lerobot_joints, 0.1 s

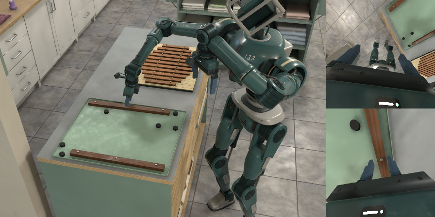R joints 87 57 -111 87 77 -63 76, 514 -386 56, 15 -13 -98, -65 -76 0, 39. L joints 115 31 -74 94 -64 115 -108, 398 123 446, 0 0 -100, 0 -100 0, 110. Torso joints 481. Base. Camera 1110 1102 1297, -37 -68 -63, -87 49 -1
{"right_j1.pos": 86.8, "right_j2.pos": 57.0, "right_j3.pos": -110.6, "right_j4.pos": 86.5, "right_j5.pos": 77.4, "right_j6.pos": -63.3, "right_j7.pos": 76.0, "right_grip.pos": 36, "left_j1.pos": 115.0, "left_j2.pos": 30.8, "left_j3.pos": -74.3, "left_j4.pos": 93.8, "left_j5.pos": -64.3, "left_j6.pos": 115.4, "left_j7.pos": -108.1, "left_grip.pos": 100, "t1.pos": 481.4, "forward.pos": 0.0, "left.pos": 0.0, "turn_left.pos": 0.0}

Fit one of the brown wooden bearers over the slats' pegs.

{"right_j1.pos": 85.0, "right_j2.pos": 56.3, "right_j3.pos": -110.8, "right_j4.pos": 85.4, "right_j5.pos": 76.6, "right_j6.pos": -61.7, "right_j7.pos": 76.3, "right_grip.pos": 36, "left_j1.pos": 115.0, "left_j2.pos": 30.8, "left_j3.pos": -74.3, "left_j4.pos": 93.8, "left_j5.pos": -64.3, "left_j6.pos": 115.4, "left_j7.pos": -108.1, "left_grip.pos": 100, "t1.pos": 481.4, "forward.pos": 0.1, "left.pos": 0.1, "turn_left.pos": 0.0}
